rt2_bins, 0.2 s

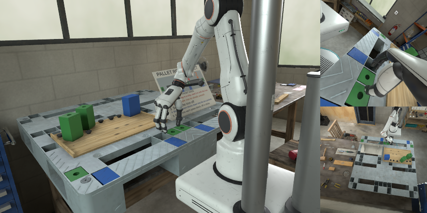R 463 -74 1011, 2 1 -100, 0 100 1, 77, tips 21 15 177, 34 113 178, 9 113 178, -14 57 89, -30 56 82. Base. Camera -249 589 1396, 73 -62 -28, -66 -75 -6

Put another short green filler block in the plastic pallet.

0 147 143 146 128 130 119 94 128 126 128 128 133 128 128 134 128 128 128 129 128 128 128 128 128 128
